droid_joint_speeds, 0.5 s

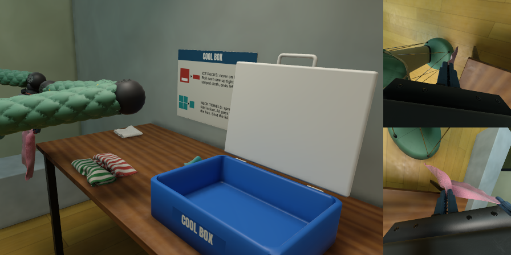R joints 101 40 -95 138 -73 60 -108, 444 23 138, -20 41 -89, -33 83 45, 4. L joints 103 62 -97 133 117 -99 -25, 479 253 139, -38 6 -93, 92 -13 -38, 3. Torso joints 531. Camera -76 -1317 525, 74 61 -27, 64 -77 3

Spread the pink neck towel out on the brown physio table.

[-0.13, 0.01, -0.14, -0.10, -0.13, -0.06, -0.14, 0.94, -0.15, -0.07, -0.09, -0.12, -0.16, 0.08, -0.09, 0.98, -0.006]
